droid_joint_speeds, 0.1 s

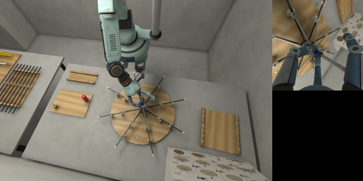R joints -11 16 117 66 33 -70, 446 221 149, 22 57 -79, 86 27 43, 67, tips 0 -14 145, 71 41 146, -25 15 146. Torso joints 203. Base. Camera 789 296 929, -45 -14 -88, -21 98 -5

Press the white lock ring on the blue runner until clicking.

[-0.01, 0.00, 0.00, 0.00, 0.00, 0.01, 0.47, 0.000, 0.000, 0.000, 0.000, 0.000, 0.000, 0.000, 0.000, 0.000, 0.000, 0.000, 0.000, 0.00]
